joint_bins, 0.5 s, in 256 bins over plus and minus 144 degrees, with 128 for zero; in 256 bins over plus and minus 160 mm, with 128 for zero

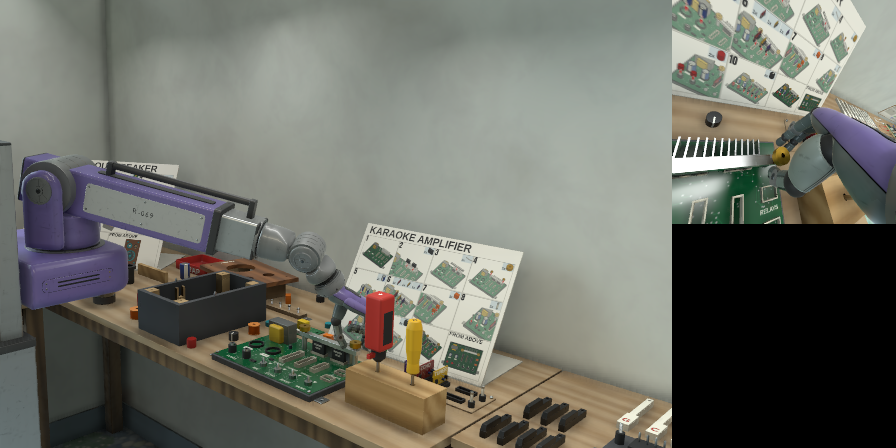R joints 56 78 58 17 -45 -29, 442 -486 75, -2 0 -100, 82 -57 -2, 31, tips 15 25 122, 24 70 123, 7 70 123, -8 31 78, -18 32 70. Torso joints 690. Base. Camera -685 -1486 646, 71 67 -21, 69 -72 3

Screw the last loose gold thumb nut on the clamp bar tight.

132 129 189 142 103 84 83 128 128 128 128 128 128 128 128 128 128 128 128 128 128 128 128 128 128 128
